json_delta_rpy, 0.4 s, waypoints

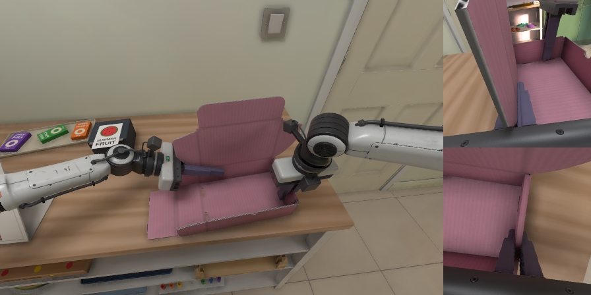R 466 -136 24, 16 4 -99, 29 -96 1, 9. L 510 52 50, 27 -88 -38, -96 -29 -1, 3. Base. Head 6 45. Camera 151 8 503, 71 7 -70, 10 -99 0

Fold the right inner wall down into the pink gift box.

{"right": {"position": {"x": 0.0, "y": 0.0, "z": -18.0}, "rotation": {"roll": -0.6, "pitch": -0.1, "yaw": -0.3}, "grip": 0.00}, "left": {"position": {"x": -0.5, "y": 0.9, "z": -0.6}, "rotation": {"roll": 0.3, "pitch": -0.2, "yaw": -0.9}, "grip": 0.00}, "base": {"forward": 0.2, "left": -0.1, "turn_left": 0.0}}
